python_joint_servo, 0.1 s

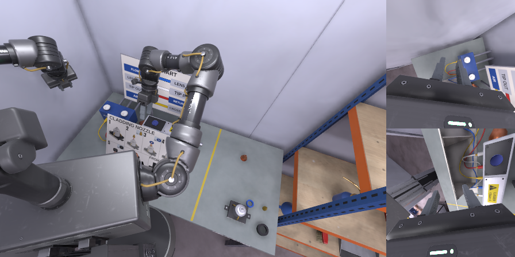R joints 117 31 -121 104 -61 45 -74, 454 -200 333, -38 25 -89, 75 -48 -45, 56. L joints 125 5 -122 91 -72 11 18, 615 138 399, 36 22 -91, 48 -88 -2, 27. Torso joints 888. Base. Camera -106 -240 1063, 51 -19 -84, -22 -97 9
right.servo_j([2.045, 0.548, -2.120, 1.809, -1.062, 0.777, -1.291])
right.gripper.move(0.056)
left.servo_j([2.174, 0.092, -2.122, 1.580, -1.264, 0.197, 0.323])
left.gripper.move(0.027)
torso.move(0.888)
base.move(0.000, 0.000, 0.000)

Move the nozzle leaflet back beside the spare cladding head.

right.servo_j([2.129, 0.537, -2.133, 1.815, -1.078, 0.811, -1.282])
